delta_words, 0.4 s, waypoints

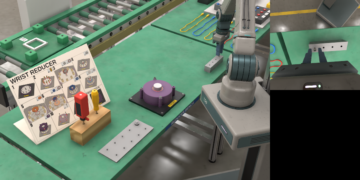R 460 1088 1831, 0 100 -1, -60 -1 -80, 23. Base. Camera 1152, 0 59 81, 100 0 0

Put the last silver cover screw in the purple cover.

R down 10 B500500500
